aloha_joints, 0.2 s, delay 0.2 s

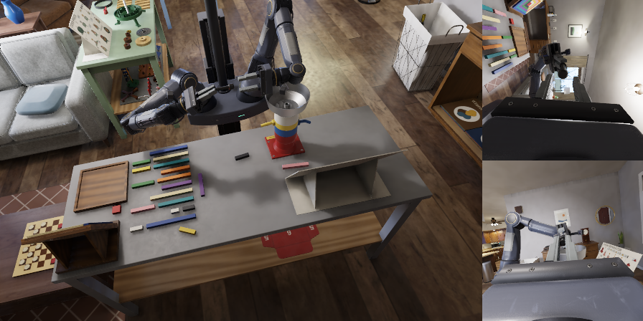R joints 58 82 109 110 -5 35 -62, 421 -72 420, 3 93 37, 100 0 -9, 11. L joints -27 15 -32 102 77 88 -30, 420 44 420, 0 -100 -1, -9 -1 100, 40. Torso joints 483. Base. Camera 1373 -90 1151, -62 6 -78, 20 98 -8
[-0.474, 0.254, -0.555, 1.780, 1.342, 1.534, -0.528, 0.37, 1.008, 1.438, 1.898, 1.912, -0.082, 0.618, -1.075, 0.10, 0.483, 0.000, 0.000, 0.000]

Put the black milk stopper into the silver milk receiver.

[-0.504, 0.262, -0.531, 1.789, 1.364, 1.483, -0.530, 0.37, 1.008, 1.438, 1.898, 1.912, -0.082, 0.618, -1.074, 0.00, 0.483, 0.000, 0.000, 0.000]
